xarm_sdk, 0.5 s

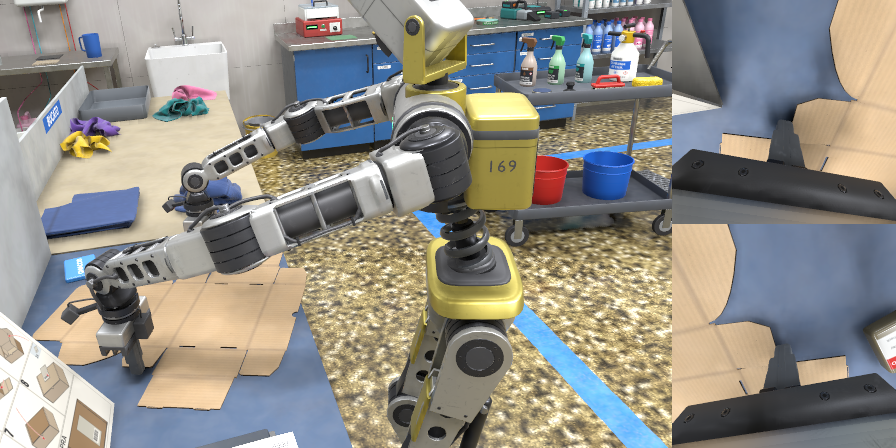R 577 -212 21, -1 6 -100, -1 -100 -6, 0. L 580 201 22, 0 -7 -100, 0 -100 7, 0. Base. Camera 89 1034 703, 12 -90 -42, -99 -11 -5
right.set_servo_cartesian([577.4, -211.8, 21.0, -176.4, 0.5, -0.4])
right.set_gripper_position(0)
left.set_servo_cartesian([580.2, 200.7, 21.6, 176.0, 0.1, -0.2])
left.set_gripper_position(0)
base.move(0.0, 0.0, 0.0)

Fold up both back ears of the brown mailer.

right.set_servo_cartesian([577.7, -195.2, 53.5, -158.6, 0.1, -0.1])
right.set_gripper_position(2)
left.set_servo_cartesian([579.5, 184.1, 54.1, 158.5, -0.1, -0.5])
